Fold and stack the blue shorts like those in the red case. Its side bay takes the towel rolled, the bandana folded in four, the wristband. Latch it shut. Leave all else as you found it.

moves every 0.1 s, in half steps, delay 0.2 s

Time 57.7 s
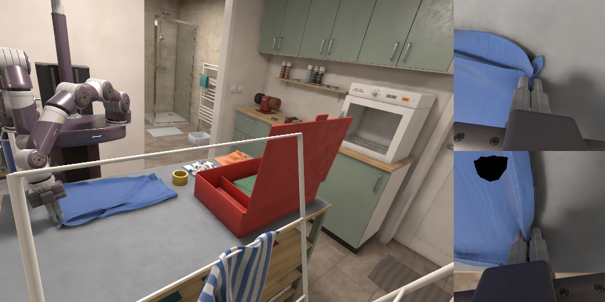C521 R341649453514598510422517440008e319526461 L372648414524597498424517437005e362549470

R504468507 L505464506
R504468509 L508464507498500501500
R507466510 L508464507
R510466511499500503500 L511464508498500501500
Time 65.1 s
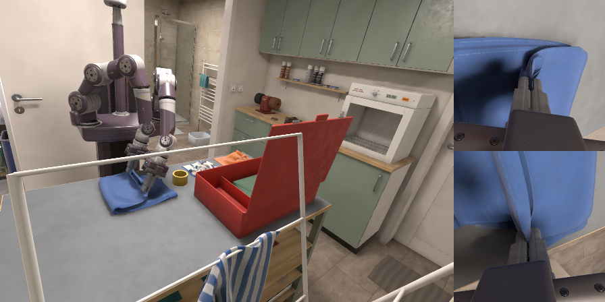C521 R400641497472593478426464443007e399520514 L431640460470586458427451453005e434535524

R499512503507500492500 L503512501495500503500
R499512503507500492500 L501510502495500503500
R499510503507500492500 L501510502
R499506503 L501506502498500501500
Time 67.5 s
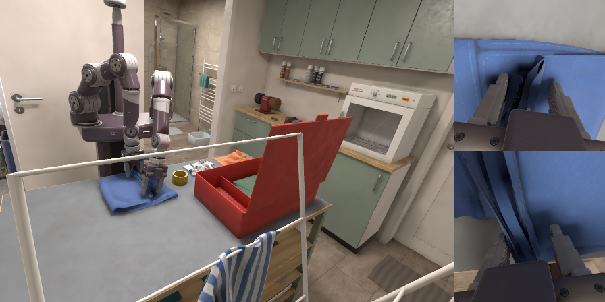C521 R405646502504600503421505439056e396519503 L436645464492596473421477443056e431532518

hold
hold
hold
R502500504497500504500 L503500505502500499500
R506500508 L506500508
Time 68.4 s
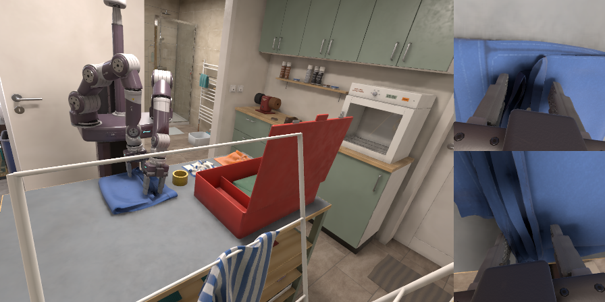C521 R407646503503600502421503439056e397519504 L438645466494596474421480443056e432531517

R513500513 L513500513502498499500
R513500513498500501500 L516500514
R515500512 L516500514
R514500515 L516500514501500497500
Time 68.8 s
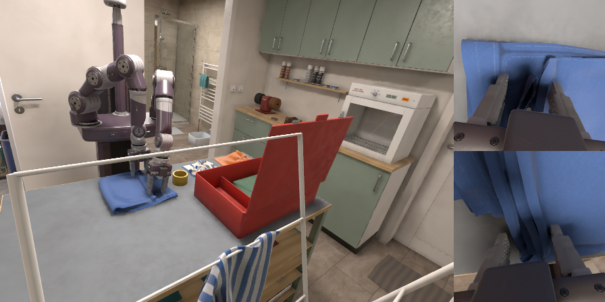C521 R410646506501600500421501439056e401520507 L442646468495597475421481442056e433531518

R513500513 L515500517
R513500513 L515500517
R513500513 L514498515
R513500513 L513498513
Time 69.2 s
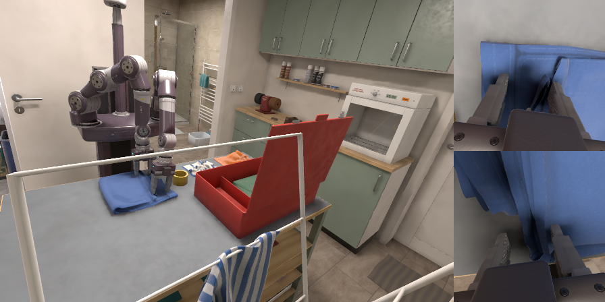C521 R414647508500600499421500439056e403520510 L445646471496597475421482442056e435531520

R513498512 L513500512
R510498511 L512500510
R509500509 L510498511501500497500
R506496508 L507494510
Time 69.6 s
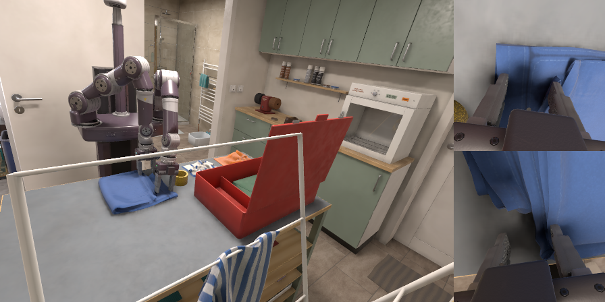C521 R417647511501600499421500439056e405520513 L449646474496597475421482442056e438531521

R503476505 L506480508
R498454501 L505462506
R493442499 L503450505
R491440496500498500504 L499448507503500501503
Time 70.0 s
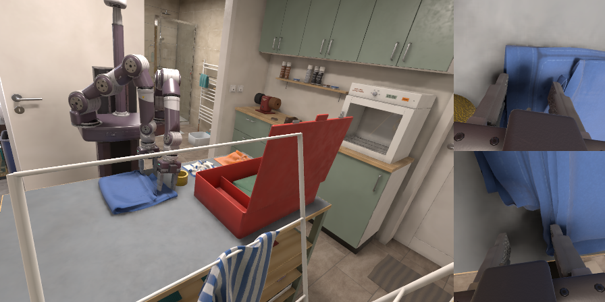C521 R418643512500600499421500439056e404519514 L451643475497597475421483442056e439529523

R486440489500496500500 L496444504504502500500
R475442481501496502504 L494444505508504498504
R461442471501496502500 L488444508510504497500
R452442462498496501504 L483444511510504497504
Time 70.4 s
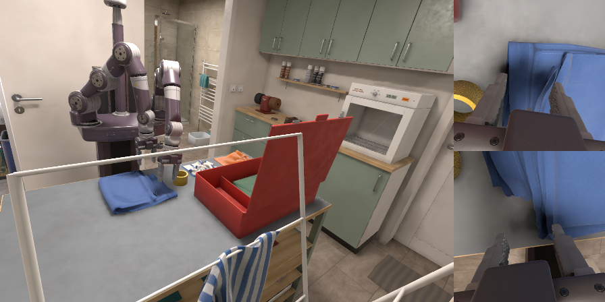C521 R416631510501600500422501437064e394509514 L451632476497597477420484442063e437521527

R443444457498494501500e423458485 L478442513510504497500
R438446453498494501505e424462487 L474442515511504499505
R436450454501496502500e425466489 L472444516511504499500
R439452455502496504505e428472496 L471446517510506497505
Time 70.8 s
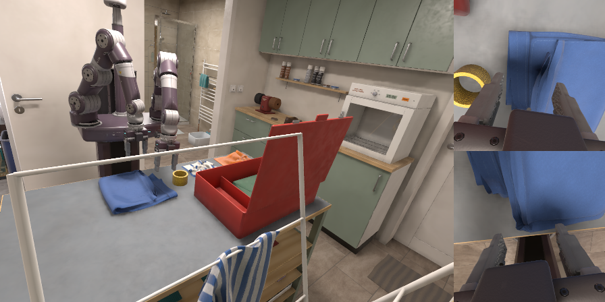C521 R405619502501600500425501434073e380499511 L447620479499599484418490444072e433513531

R438456457500496504500e428478500 L469450518508506498500
R439456459501496506505 L466452522509506500505
R438460462503496505500 L463454525507506501500
R440462461503496505504 L462458526507506501505
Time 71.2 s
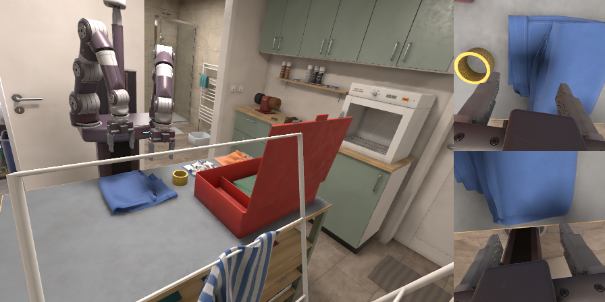C521 R392609493500600502427501432083e363492510 L441609482500600490416495446082e428506537

R440466461501496506500 L458462528507506501500
R443470462501496506504 L458464528506506499504
R444476465 L461468529506506499500
R448478468501498506503 L462472526505504502503
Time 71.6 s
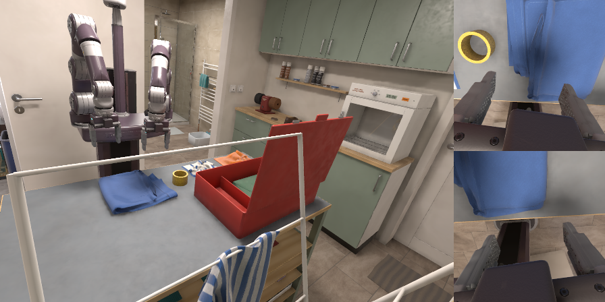C521 R380601484497600504429501430091e352490513 L433600488500600495414497450091e423501543

R452480471501498506500 L463476525505504502500
R458484474500498504500e487500502 L469480522504504500500
R474492484 L480488514
Re499500498
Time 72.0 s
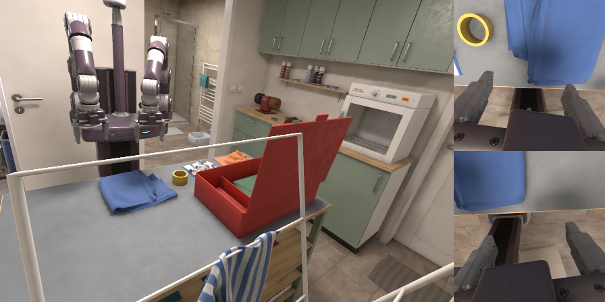C521 R369597478495600506430501429094e347489514 L425595493500600499412500452094e419497549

Re501500497 L501500502
Re501500497
hold
hold
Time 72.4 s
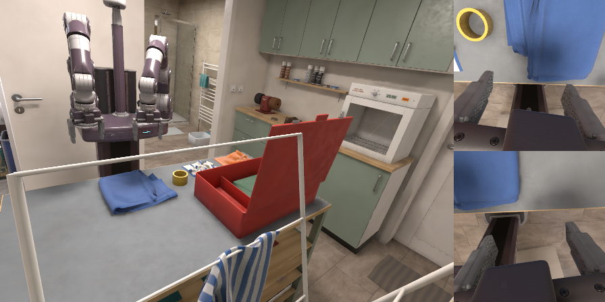C521 R367596477494600506430500428094e346489515 L424594494500600500412500453094e418497551

B501496500
B505484499
B510470498
B513462498
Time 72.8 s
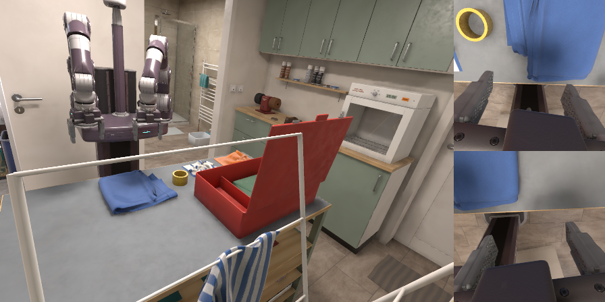C521 R367596476494600505430499428094e346489514 L423594494500600499412500453094e418497550

B512465498
B508478499
hold
hold
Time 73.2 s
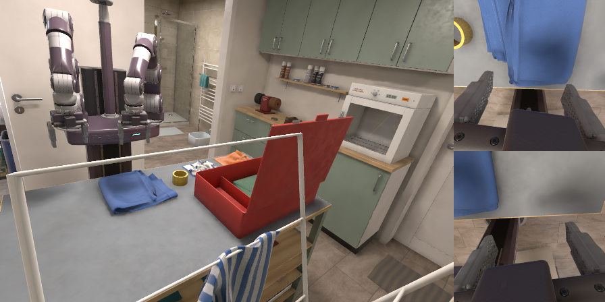C521 R357597461494600506430500429094e337489502 L413594479501600500411501454094e410497538

hold
hold
R492502488502500499500
hold
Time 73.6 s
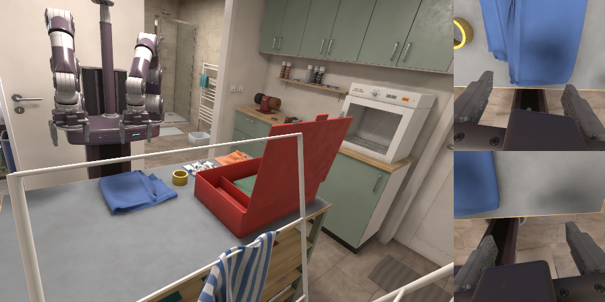C521 R359596464494600505430499429094e336489501 L415594481500600499412499453094e409496537

hold
hold
hold
hold
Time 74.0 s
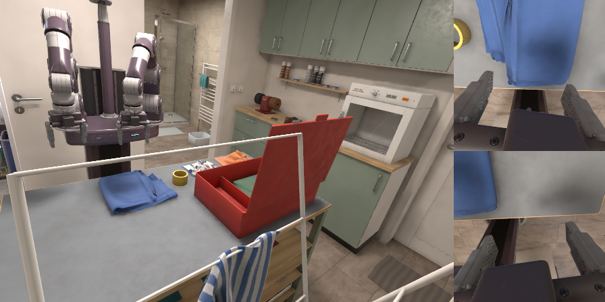C521 R357596462494600506430500429094e337489500 L414594479500600500411500454094e409497536

R507510505499502498497 L500506482499498498497
R516522510501502497494 L500514464498496496494
R520528512500502496500 L500520455497496495500
R522532513499504494495 L502522450496496496495
